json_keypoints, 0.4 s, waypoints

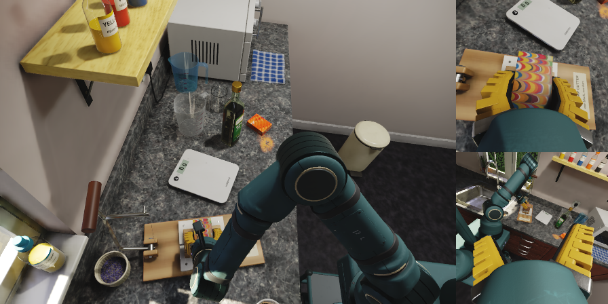R 347 -84 1442, -21 93 -31, 87 32 38, 87. L 174 608 1005, 71 18 -68, 25 -97 0, 52. Camera -76 570 1773, 59 0 -81, 10 -99 7
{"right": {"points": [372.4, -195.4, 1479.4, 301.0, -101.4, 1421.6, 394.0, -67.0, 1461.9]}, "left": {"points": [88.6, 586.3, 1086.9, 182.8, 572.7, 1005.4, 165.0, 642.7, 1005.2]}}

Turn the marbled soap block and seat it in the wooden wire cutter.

{"right": {"points": [372.3, -195.7, 1479.4, 300.9, -101.7, 1421.7, 393.8, -67.3, 1462.0]}, "left": {"points": [94.1, 571.4, 1100.3, 186.1, 581.3, 1018.7, 162.5, 633.5, 1018.6]}}
